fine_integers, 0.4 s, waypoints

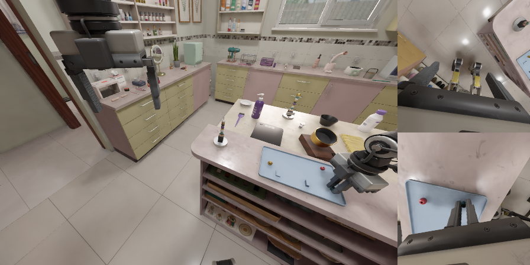R 305 -502 754, 0 0 -100, -99 10 0, 12. L 389 110 1065, 0 0 -100, 0 -100 0, 110. Base. Camera 125 -9 1194, 77 -8 -64, -11 -99 0
30517,-50227,75379,21031,-23302,-2,1211,38852,11032,106541,31414,21,4,11000,0,0,0

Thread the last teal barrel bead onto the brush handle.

32826,-47548,79376,21052,-23332,60,923,38851,11038,106544,31413,23,6,11000,-15,0,0
